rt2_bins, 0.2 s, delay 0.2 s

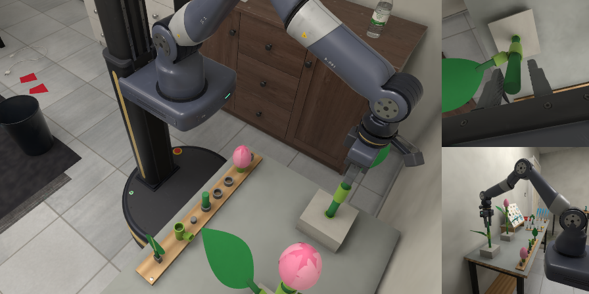R 627 -48 255, 0 0 -100, 0 -100 0, 37. Base. Camera 641 -575 850, -38 52 -77, 79 61 2

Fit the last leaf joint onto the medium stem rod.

0 107 129 147 128 128 128 163 128 128 128
